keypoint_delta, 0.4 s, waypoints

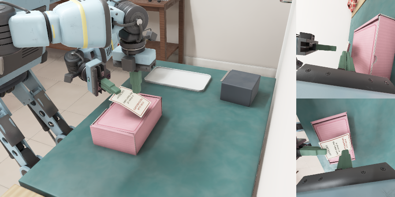R -55 415 711, 0 100 1, 92 1 -39, 0. L -123 449 753, 72 20 -67, -12 98 16, 0. Base. Camera 583, -3 54 84, 100 5 0

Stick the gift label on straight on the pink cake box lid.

R502525506501500500500499499 L495529504500495499499504500 B500500500
